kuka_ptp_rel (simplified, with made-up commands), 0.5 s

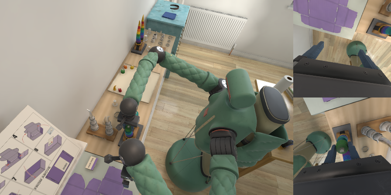R joints 110 3 -88 91 -71 93 2, 631 269 232, 0 0 -100, 100 -5 0, 36. L joints 143 79 -109 113 113 -116 38, 544 524 348, 0 0 -100, 0 -100 0, 110. Torso joints 458. Base. Camera 502 732 1102, 7 -63 -77, -97 -23 10

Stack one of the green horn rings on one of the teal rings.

R: PTP_REL {A1 -1.02, A2 0.04, A3 -0.81, A4 0.79, A5 -1.02, A6 -1.02, A7 0.41}
R: GRIP(26.8)
